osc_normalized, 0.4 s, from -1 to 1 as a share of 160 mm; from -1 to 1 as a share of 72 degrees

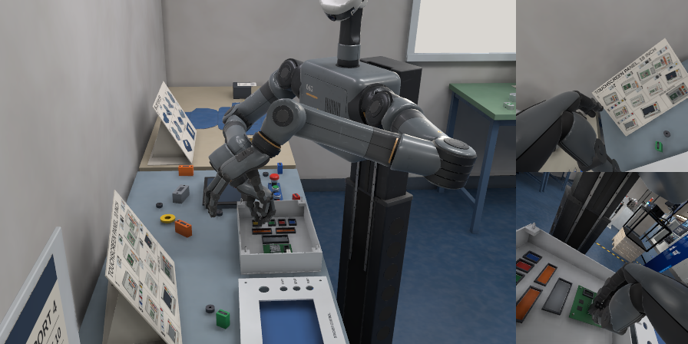R 295 -61 123, -2 5 -100, -76 64 5, 7, tips 16 33 123, 24 57 125, 6 57 125, -14 43 56. L 540 265 385, -1 0 -100, -97 25 1, 96, tips 17 13 122, 29 -106 123, 6 -107 125, -18 -107 121. Base. Camera 1014 1208 928, -44 -80 -41, -87 48 1

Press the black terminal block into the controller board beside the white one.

[-0.377, 0.268, -0.230, 0.006, 0.002, 0.201, 1.00, 0.000, 0.000, 0.000, 0.000, 0.000, 0.000, 0.000, 0.000, 0.000, 0.000, 0.000, 0.000, 0.000, 0.000, 0.000, 0.000, 0.000, 0.000, -1.00, 0.000, 0.000, 0.000, 0.000, 0.000, 0.000, 0.000, 0.000, 0.000, 0.000, 0.000, 0.000, 0.000, 0.000, 0.000]
